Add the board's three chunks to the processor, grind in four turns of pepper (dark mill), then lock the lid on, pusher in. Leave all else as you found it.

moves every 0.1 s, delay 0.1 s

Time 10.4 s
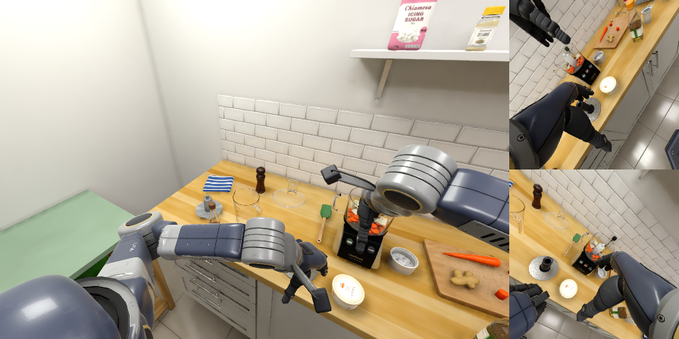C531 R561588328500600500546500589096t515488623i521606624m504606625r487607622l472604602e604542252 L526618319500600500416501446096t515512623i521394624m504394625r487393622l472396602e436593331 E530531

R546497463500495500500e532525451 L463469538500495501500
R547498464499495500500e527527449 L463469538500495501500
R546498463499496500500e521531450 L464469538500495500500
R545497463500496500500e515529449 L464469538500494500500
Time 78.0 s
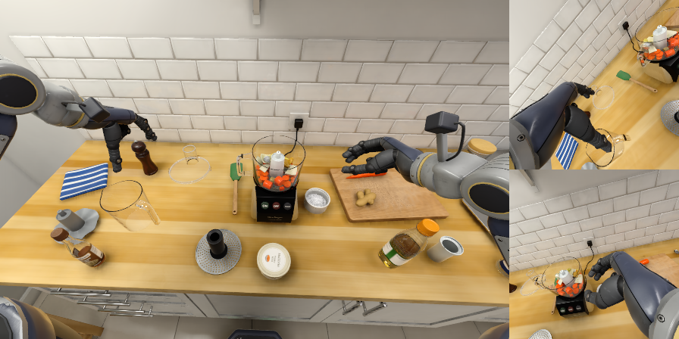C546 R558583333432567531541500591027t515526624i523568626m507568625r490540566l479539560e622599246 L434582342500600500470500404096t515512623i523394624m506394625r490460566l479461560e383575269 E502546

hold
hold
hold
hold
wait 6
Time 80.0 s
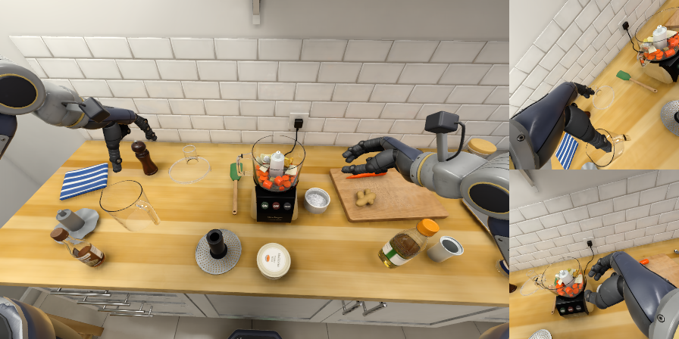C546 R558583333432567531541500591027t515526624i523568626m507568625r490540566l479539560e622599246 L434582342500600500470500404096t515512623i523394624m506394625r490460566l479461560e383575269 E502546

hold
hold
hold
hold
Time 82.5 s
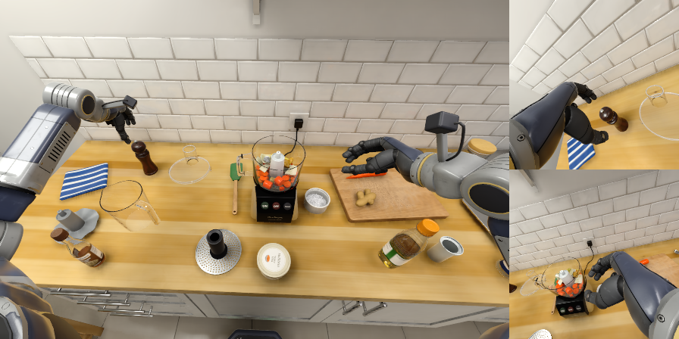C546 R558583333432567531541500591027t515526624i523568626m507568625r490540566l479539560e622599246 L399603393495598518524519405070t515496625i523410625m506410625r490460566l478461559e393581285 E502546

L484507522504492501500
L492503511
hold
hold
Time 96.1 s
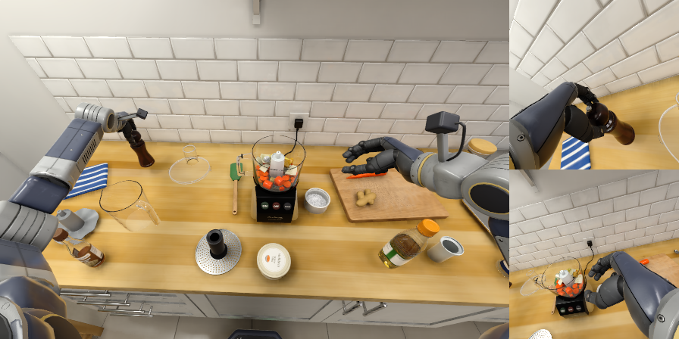C546 R558583333432567531541500591027t515526624i523568626m507568625r490540566l479539560e622599246 L391618405491597522535524409041t516484624i524426625m507428625r490457556l478458551e399586291 E502546

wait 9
Lt501477495
hold
hold
hold
hold
hold
hold
hold
hold
R492499502506501504500t500497500i500503500m500503500 L509492494501502500500
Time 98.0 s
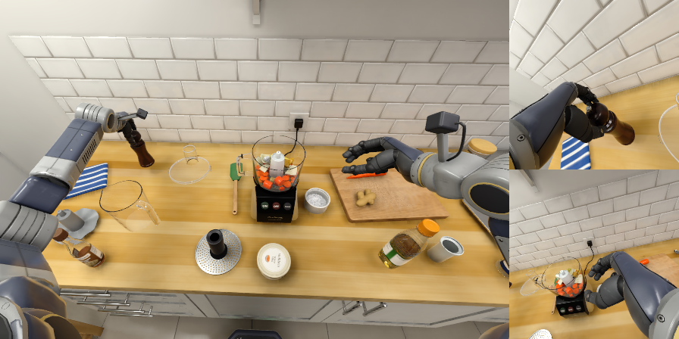C546 R558583333432567531541500591027t515526624i523568626m507568625r490540566l479539560e622599246 L391618405491597522535524409041t515484624i524426625m507428625r490457556l478458551e399586291 E502546

R482499506513502507500t500489500i500511500m500511500 L519485489502504500500e493500492
R473499510519503511500t500481500i500519500m500519500 L528478485503506500500e491500490
R467499512524503513500t500477500i500522500m500522500 L534473483503507499500e492500490
R465498513525504514500t500484500e439555486 L537471483503508499500e494500492
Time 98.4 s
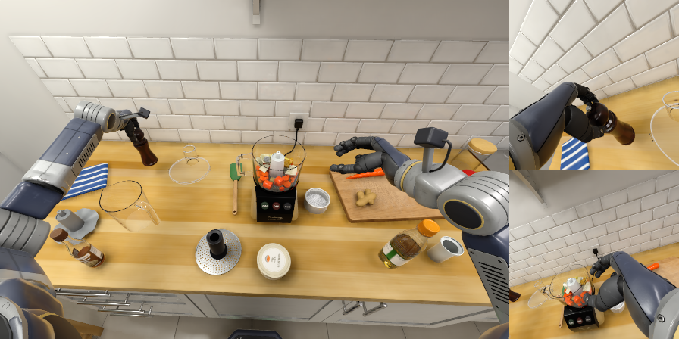C546 R551583337427554543544489589049t515515624i523579626m507579625r490540566l479539560e614611245 L398613401492596525530526408041t515484624i524426625m507428625r490457556l478458551e396586287 E502546

R465498513524504514500e431547482 L537471483504509499500e495498494
R470499511521503512500e433536483 L537471483504509499500e495497495
R476499508517502509500 L539470482503509499500e497496498
R486499504510502506500 L541468481503509499500e498495500
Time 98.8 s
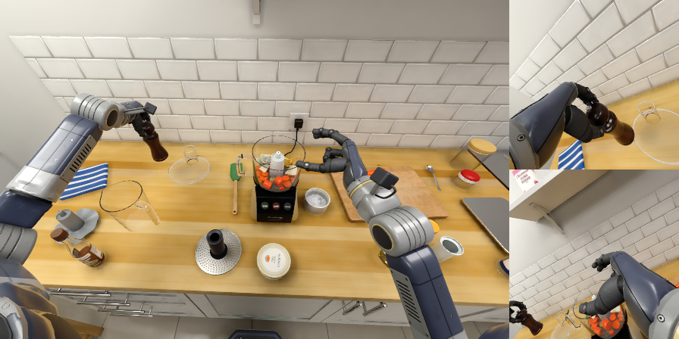C546 R536581343422521559552468579080t515499624i523594626m507594625r490540566l479539560e586632238 L415601394497595532518532407041t515484624i524427625m507428625r490457556l478458551e394586284 E502546

R496500500504501503500 L542468481504509499500e498494501
L542469481504509498500e499492503
L541469481503509498500
L541469481503510498500
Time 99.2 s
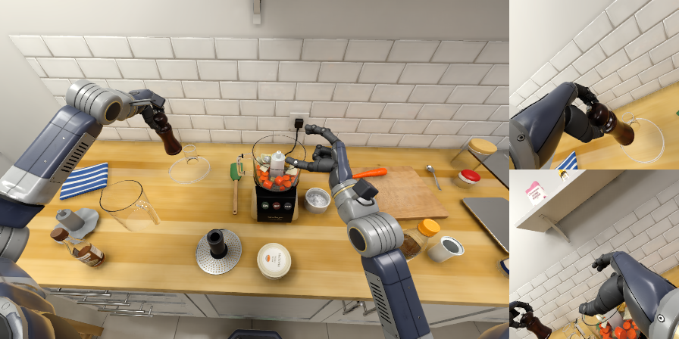C546 R532580345422511562555464575080t515499624i523594626m507594625r490540566l479539560e578635236 L432588387503593537507537407041t515484624i524427625m507428625r490457556l478458551e393583284 E502546

L540470481503510498500
L540469482504509498500e504488510
L540469482504509498500e504485511
L540469481503509498500
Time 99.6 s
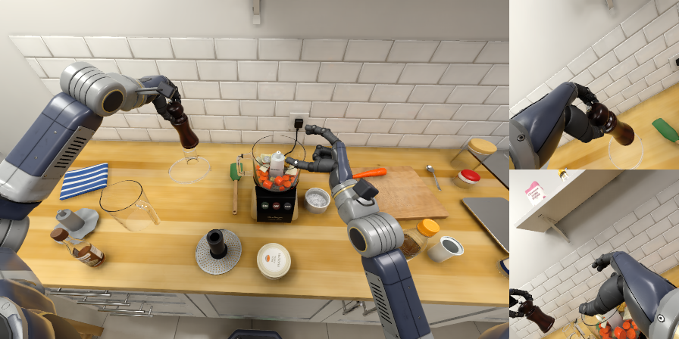C546 R532580345422511562555464575080t515499624i523594626m507594625r490540566l479539560e578634236 L450575379511591541495541409041t515484624i524427625m507428625r490457556l478458551e394579287 E502546

L540470481503509498500
L542474481504510498500
L544478479504510498500e511490514
L546485479503510497500e512492514
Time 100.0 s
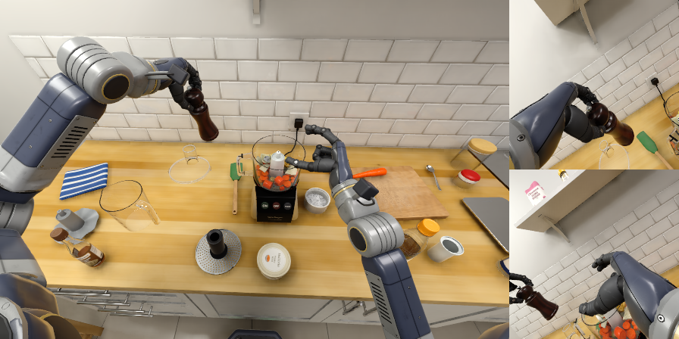C546 R532580345422511562555464575080t515499624i523594626m507594625r490540566l479539560e578635236 L468562372519588543483546413041t515484624i524427625m507428625r490457556l478458551e397574293 E502546

L547492478503510497500e515498515
L547501478503509497500e516504514
L547506479503509497500e516507513
L546509479503509497500e518509513
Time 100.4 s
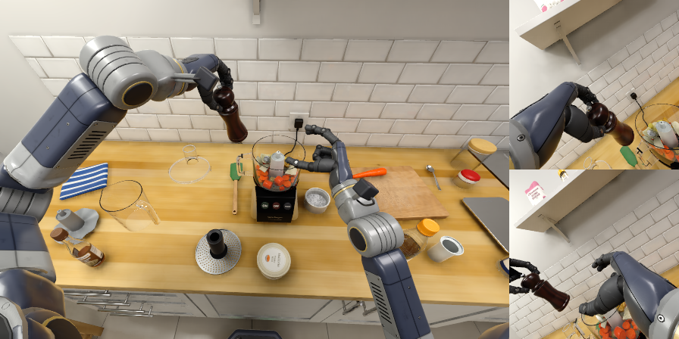C546 R532580345422511562555464575080t515499624i523594626m507594625r490540566l479539560e578634236 L488559363529585544473551418041t515484624i524427625m507428625r490457556l478458551e403572299 E502546

L544510479503509497500e518510512
L537508482503508497500e517508510
L528506487502506498500e514506508
L516503492
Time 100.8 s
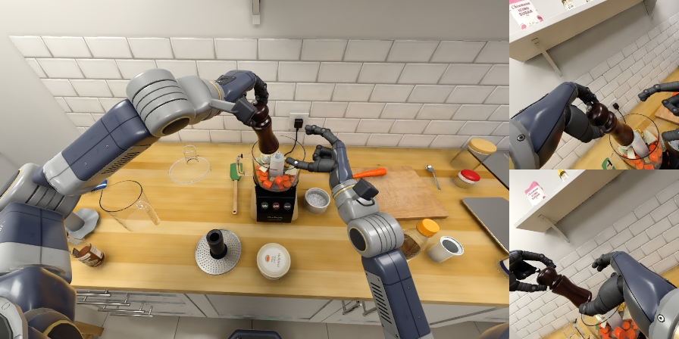C546 R532580345422511562555464575080t515499624i523594626m507594625r490540566l479539560e577635236 L507563355538582543465556425041t515484624i524427625m507428625r490457556l478458551e411576304 E502546

R500499499 L505500496
hold
hold
hold
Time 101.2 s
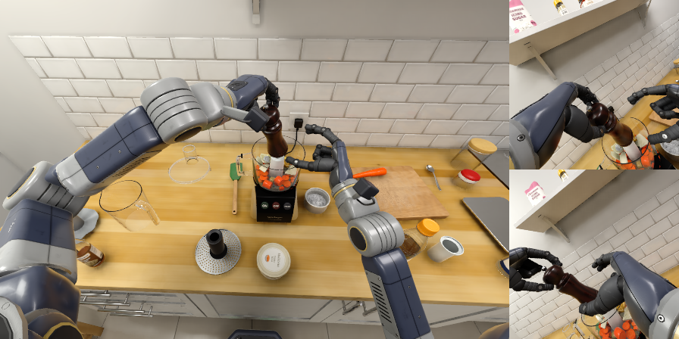C546 R523579343422511562555464575080t515499624i523594626m507594625r490540566l479539560e569633234 L503563351540581542463556426041t515484624i524427625m507428625r490457556l478458551e404575304 E502546

hold
R500500498
R499500498
hold
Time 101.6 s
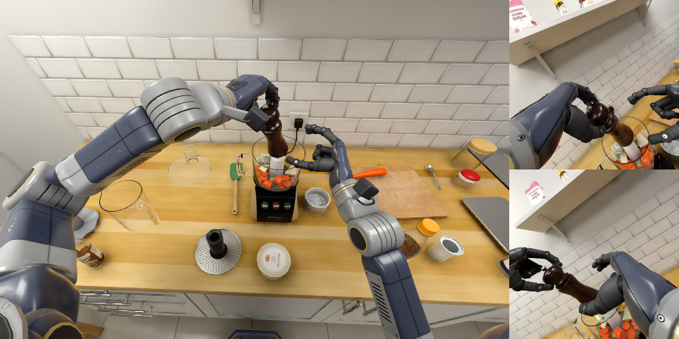C546 R532580345422511562555464575080t515499624i523594626m507594625r490540566l479539560e577635236 L512564353540581542463556426041t515484624i524427625m507428625r490457556l478458551e413576306 E502546

hold
hold
hold
hold
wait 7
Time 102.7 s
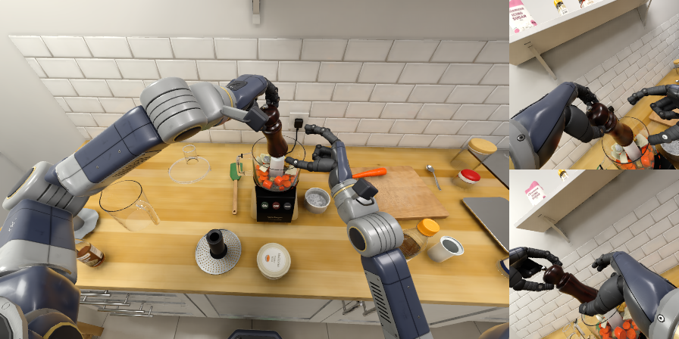C546 R532580345422511562555464575080t515499624i523594626m507594625r490540566l479539560e577635236 L512564353540581542463556426041t515484624i524427625m507428625r490457556l478458551e413576306 E502546

hold
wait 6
Lt503477495m500511496
hold
hold
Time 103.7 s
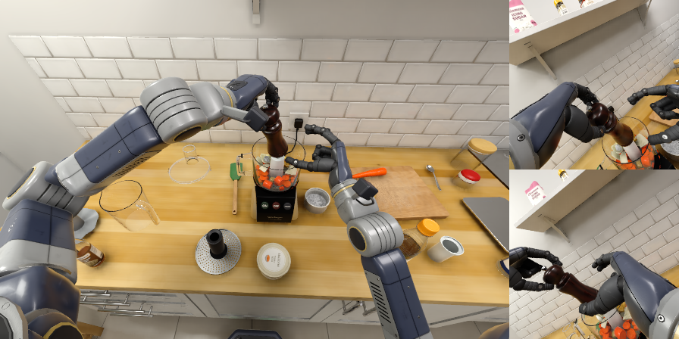C546 R532580345422511562555464575080t515499624i523594626m507594625r490540566l479539560e577635236 L512564353540581542463556426041t515484624i524427625m507428625r490457556l478458551e413576306 E502546

hold
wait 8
Lt501477496
hold
hold
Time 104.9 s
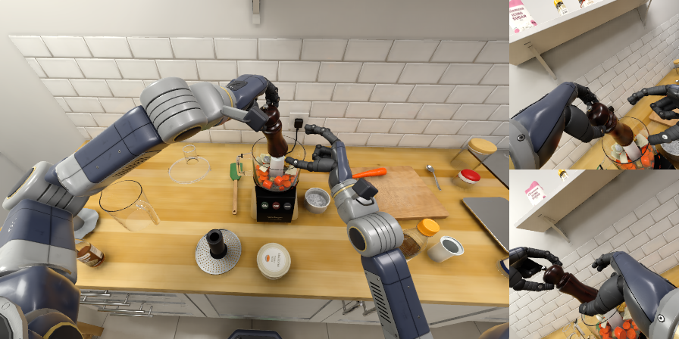C546 R532580345422511562555464575080t515499624i523594626m507594625r490540566l479539560e577635236 L512564353540581542463556426041t516484624i524427625m507428625r490457556l478458551e413576306 E502546

hold
R498500499t500501500i500501500m500499500
R491501504500500502500t500505500i500497500m500495500
R484503510500499503500t500509500i500492500m500491500
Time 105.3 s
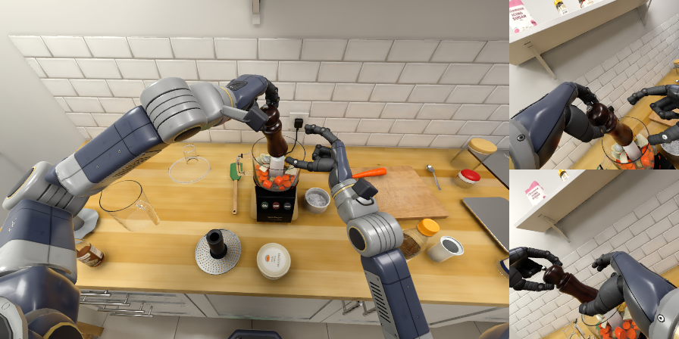C546 R532580345422511562555464575080t515499624i524594626m507594625r490540566l479539560e577635236 L512564353540581542463556426041t516484625i524427625m507428625r490457556l478458551e413576306 E502546

R481504513500499503500t500505500i500490500m500495500
R482503512t500505500i500497500m500495500
R485502510t500504500i500497500m500496500
R486501509501501501500t500505500i500499500m500497500
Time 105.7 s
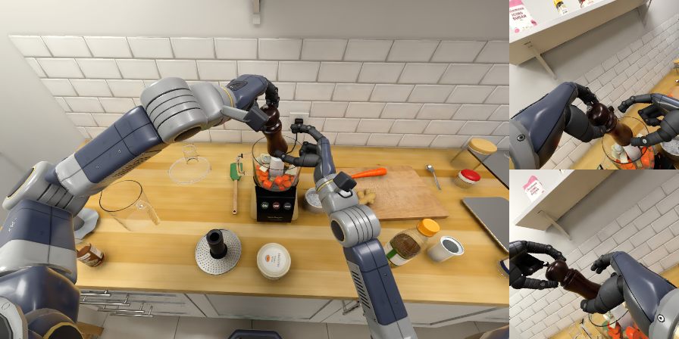C546 R524582351421508561556466576064t515507624i523585626m507586625r490540566l479539560e572636242 L512564353540581542463556426041t516484625i524427625m507428625r490457556l478458551e413576306 E502546

R487501509t500502500
R487500508t500506500i500498500m500497500
R493499504t500499500i500499500m500499500
R498500500t500499500m500501500
